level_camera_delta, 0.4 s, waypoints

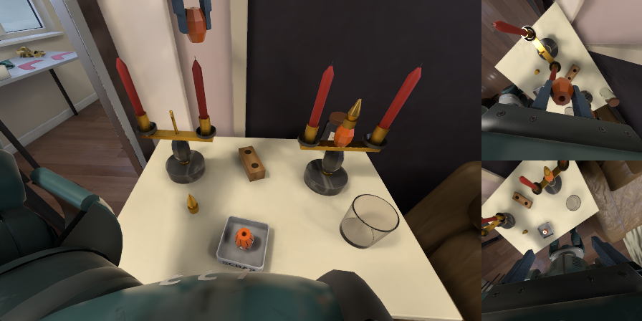R 170 -36 193, 0 100 0, 90 0 -43, 110. L -87 79 448, 1 100 0, 82 -1 58, 37. Base. Head 26 45. Camera 456, 0 70 71, 100 0 0

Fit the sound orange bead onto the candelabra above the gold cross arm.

R500500500 L426541474500501500494 B500500500
